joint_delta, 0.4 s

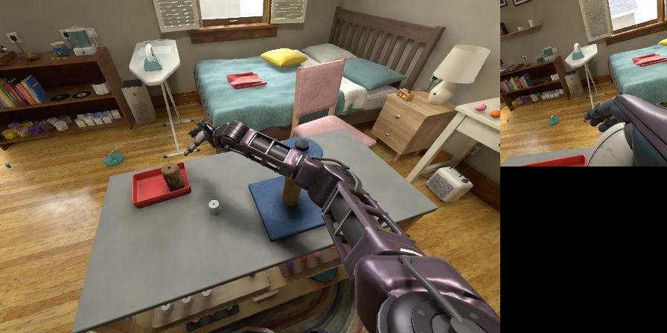R joints 62 28 -61 79 -133 37 -94, 658 -11 999, 23 79 -56, 96 -28 0, 81, tips 13 -10 103, 17 89 104, 4 90 105, -11 90 102, -23 88 86. Torso joints 667. Base. Camera 107 -29 1394, 68 -23 -70, -33 -95 -1

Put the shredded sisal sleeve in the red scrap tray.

R517516504518526519493500t500500500i500499500m500500500r500500500l500500500 B500500500
